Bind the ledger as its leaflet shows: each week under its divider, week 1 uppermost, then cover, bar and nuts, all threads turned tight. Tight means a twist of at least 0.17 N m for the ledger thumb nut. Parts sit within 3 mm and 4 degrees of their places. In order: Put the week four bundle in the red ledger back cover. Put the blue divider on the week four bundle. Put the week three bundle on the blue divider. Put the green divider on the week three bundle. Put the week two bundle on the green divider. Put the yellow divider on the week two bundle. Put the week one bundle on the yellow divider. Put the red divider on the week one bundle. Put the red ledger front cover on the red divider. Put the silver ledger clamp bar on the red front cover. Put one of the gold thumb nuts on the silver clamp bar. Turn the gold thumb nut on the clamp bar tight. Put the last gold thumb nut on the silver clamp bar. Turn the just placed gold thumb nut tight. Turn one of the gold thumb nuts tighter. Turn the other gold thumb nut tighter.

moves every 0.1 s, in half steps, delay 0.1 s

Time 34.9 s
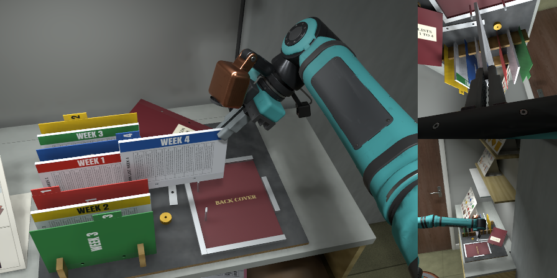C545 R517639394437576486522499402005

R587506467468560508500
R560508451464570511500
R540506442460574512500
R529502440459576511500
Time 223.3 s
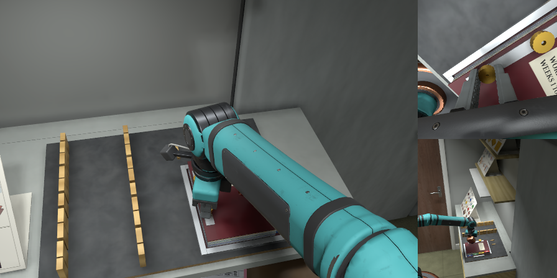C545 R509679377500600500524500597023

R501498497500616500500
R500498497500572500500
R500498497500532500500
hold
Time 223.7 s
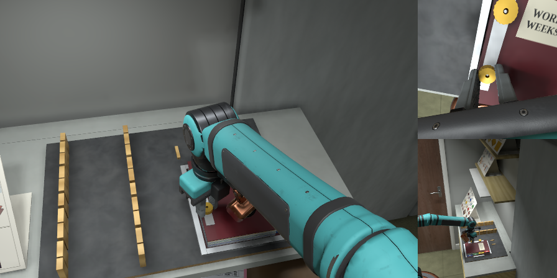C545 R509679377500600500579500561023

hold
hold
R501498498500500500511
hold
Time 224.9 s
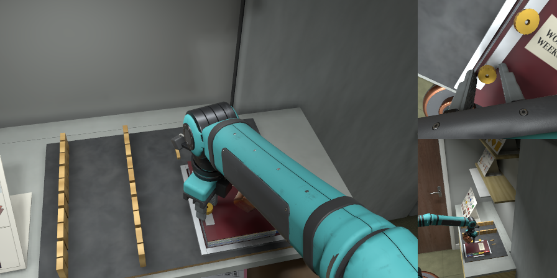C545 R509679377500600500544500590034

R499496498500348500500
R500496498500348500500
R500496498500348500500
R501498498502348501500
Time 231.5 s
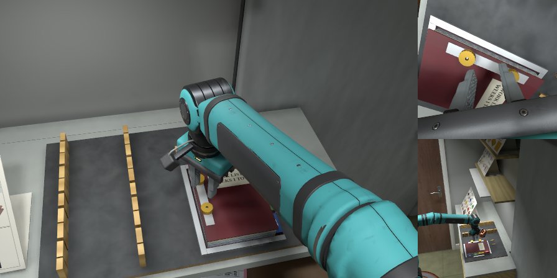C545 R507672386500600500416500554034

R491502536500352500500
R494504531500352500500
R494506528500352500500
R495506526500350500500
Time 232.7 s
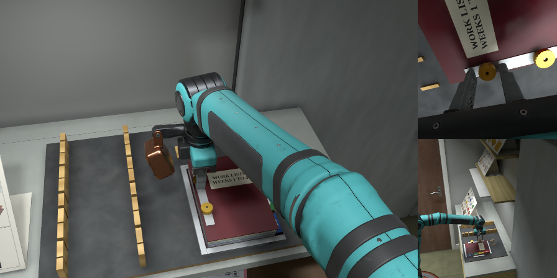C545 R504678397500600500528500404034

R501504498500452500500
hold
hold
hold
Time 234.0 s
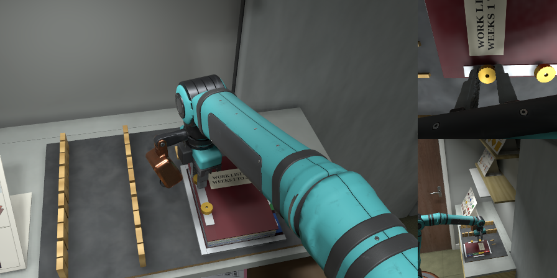C545 R504679397500600500534500406024

R501496498500650500500
R500496498500652500500
R502496498500654500500
R501496497500652500500
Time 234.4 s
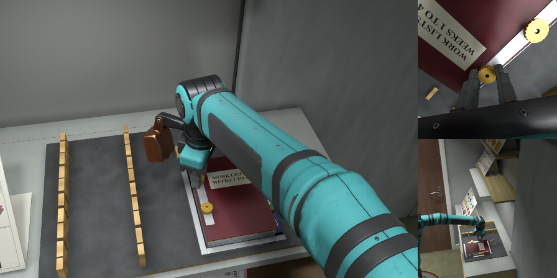C545 R504679397500600500456500410024

R501496497500654500500
R501496499500654500500
R502496497500654500500
R501496496500654500500
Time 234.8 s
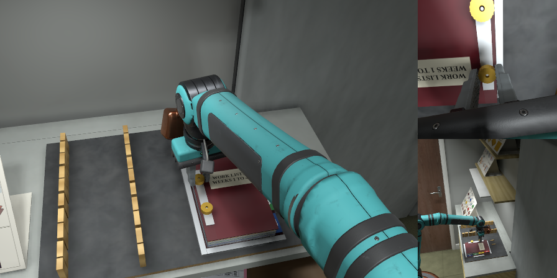C545 R504679397500600500404500472024

R501496496500652500500
R502496498500654500500
R501496498500652498500
R501496497500654500500
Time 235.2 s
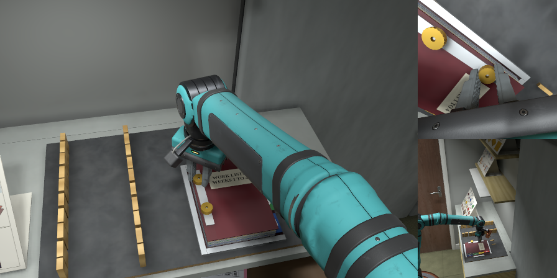C545 R504679397499600500415500552022

R502496496500654500500
R503496497500650500500
R502496496500616500500
R501496496498572499500
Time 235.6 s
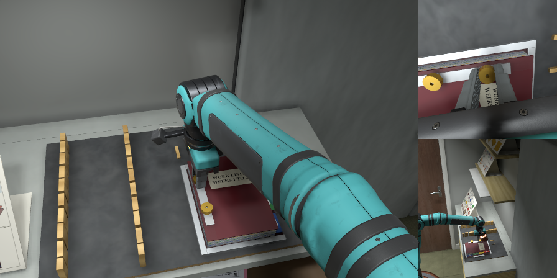C545 R504679397499600500480499598022

hold
hold
hold
hold
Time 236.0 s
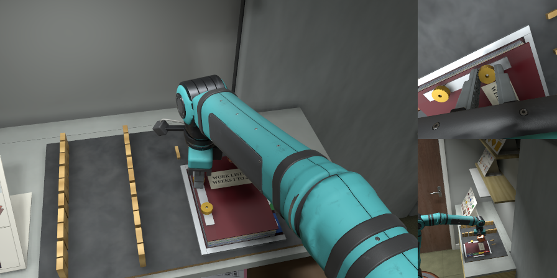C545 R504679397500600500501500600022

R502496496500548500500
R502496496500588500500
R502496496500590500500
hold
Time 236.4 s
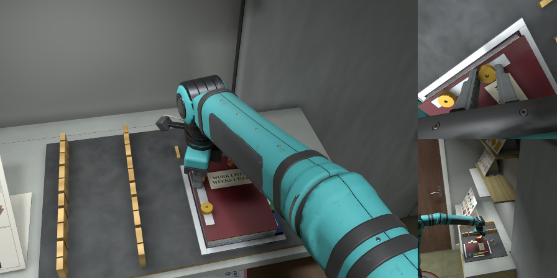C545 R505679397500600500532500595024

hold
hold
hold
hold
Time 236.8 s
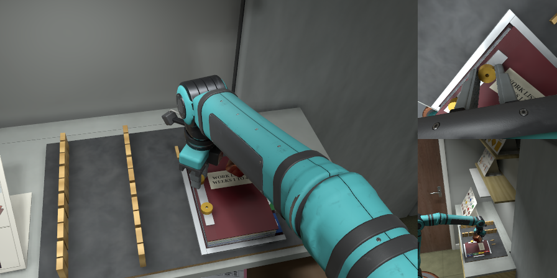C545 R505679397500600500541500591024

R499496498500502500510
hold
hold
R501498497
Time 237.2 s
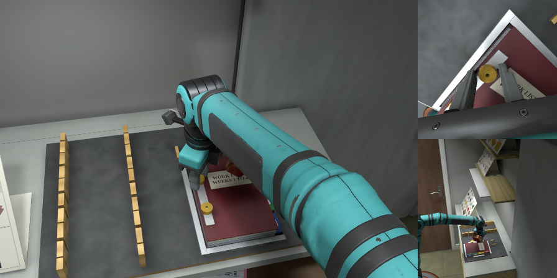C545 R504679397500600500542500591034

R500492496500476500500
R501482493500432500500
R502472490500388500500
R502468489500360500500
R503468483500350500500
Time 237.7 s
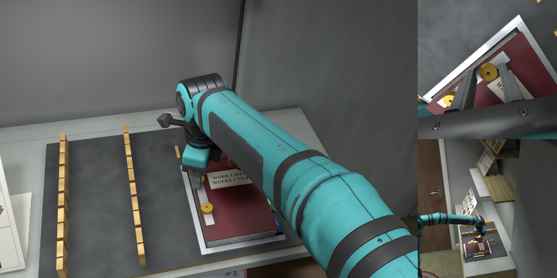C545 R504677396500600500516500599034

R505472478502346500500
R508478467502346500500
R510486456502346501500
R512494446500346500500
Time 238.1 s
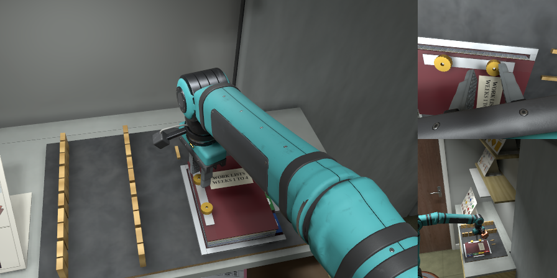C545 R505673393500600500439500579034

R512496443500346500500
R512500446500346500500
R511502453500348500500
R509504459500348500500
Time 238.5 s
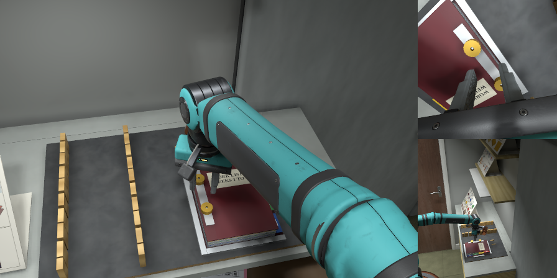C545 R507672384500600500400500496034

R509506463500348500500
R508508467500346500500
R506510471500346500500
R504514479500346500500
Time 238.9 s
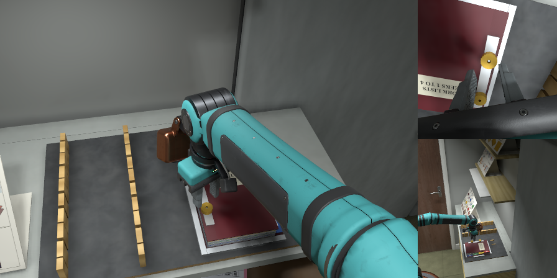C545 R508674379500600500428500431034

R504516488500346500500
R501518493500346500500
R502520498500348500500
R500516498500372500500
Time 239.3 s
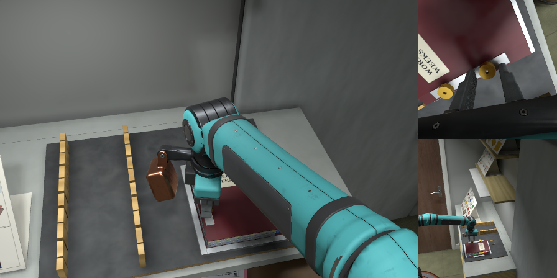C545 R509676377500600501503501400034

R500510498498416500500
hold
hold
hold
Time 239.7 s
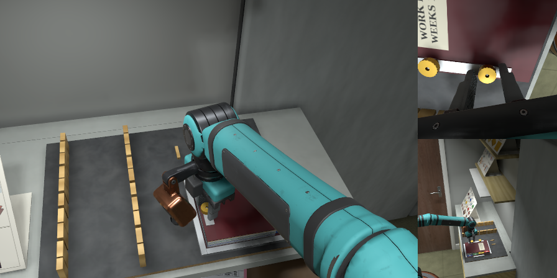C545 R509679377500600500556500417034

hold
R501498496502500501480
hold
hold
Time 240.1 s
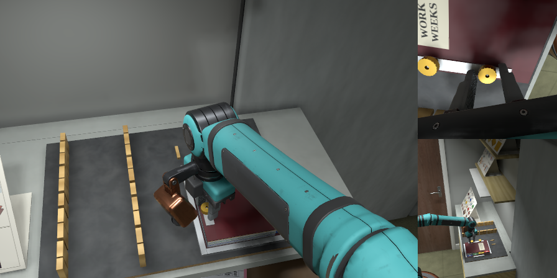C545 R509679377500600500557500418024

R501496498
R501496498500508500500
R501496498500546500500
R501496498500592500500
R501496498500628500500
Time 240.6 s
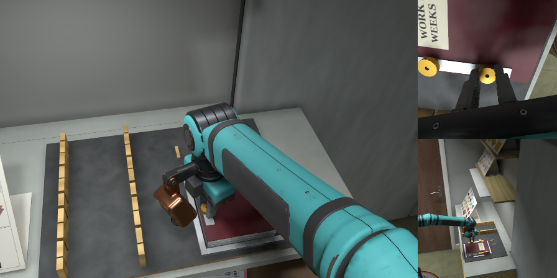C545 R509679377500600500553500415022

R501496498500644500500
R500496498500650500500
R500496498500652500500
R502496498500652500500
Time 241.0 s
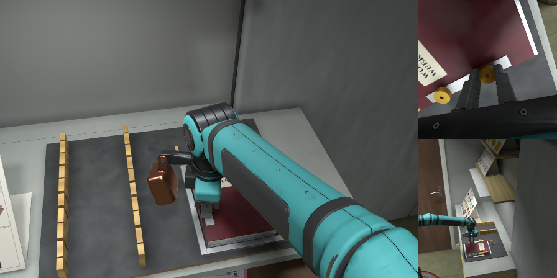C545 R509679377500600500484500401022

R501496497500652500500
R501496497500652500500
R500496497500654500500
R501496498500654500500
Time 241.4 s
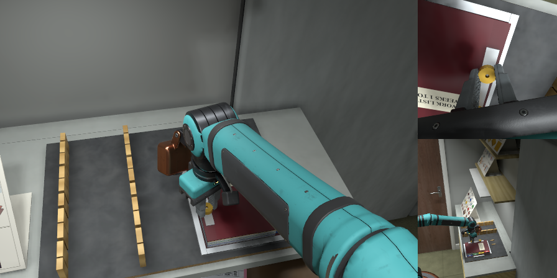C545 R509679377500600500417500445022

R501496498500654500500
R500496498500654500500
R500496498500652500500
R501496498500636500500
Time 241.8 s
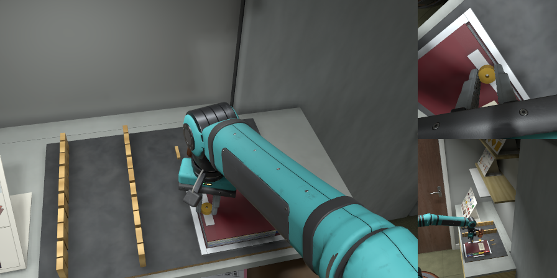C545 R509679377500600500403500525022

R501496497500594500500
hold
hold
hold
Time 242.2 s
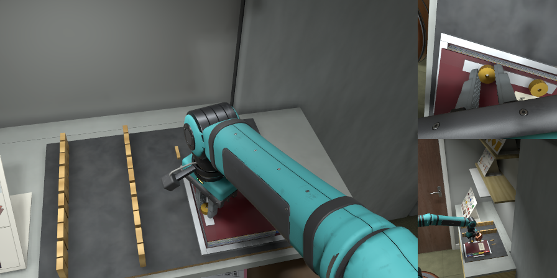C545 R509679377500600500433500575022

hold
R500496497501504498528
hold
hold
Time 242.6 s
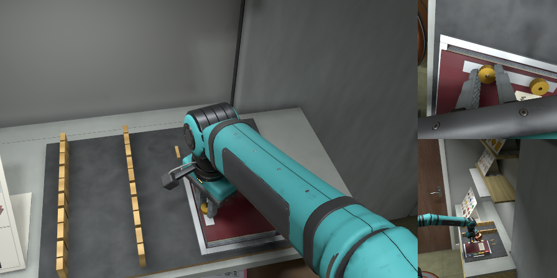C545 R509679377500600500434500575029

hold
R501496498
R501478498
R501454496
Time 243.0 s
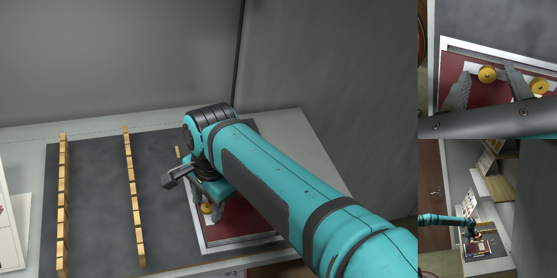C545 R509678377500600500435500576050

R502422491
R503398481
R507382467
R511372454
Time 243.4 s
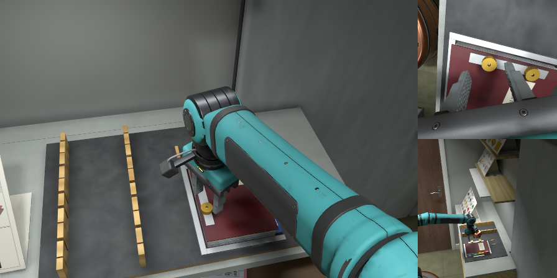C545 R509667376500600500435500576050

R513376448
R513388448
R509408455
R507428464
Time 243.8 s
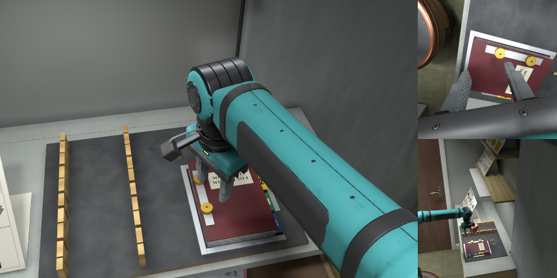C545 R511649369500600501435500576050

R505452475
hold
hold
hold
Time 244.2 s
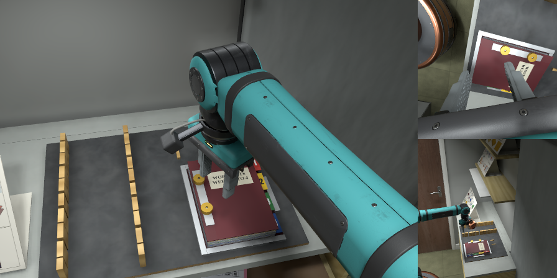C545 R512641365500600500435500576050

hold
hold
hold
hold
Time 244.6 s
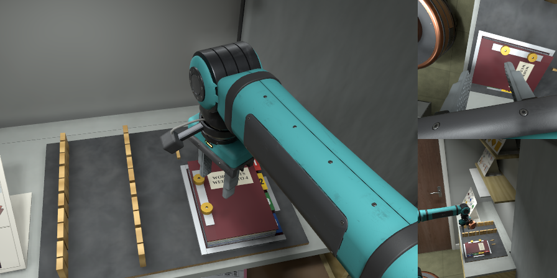C545 R512641365500600500435500576050

hold
hold
hold
hold
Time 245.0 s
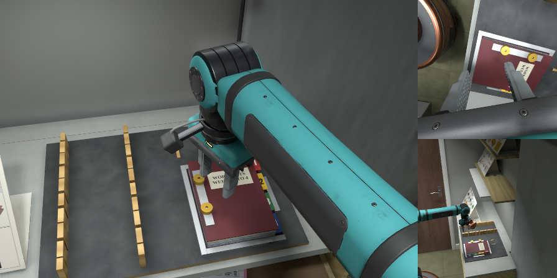C545 R512641365500600500435500576050

done
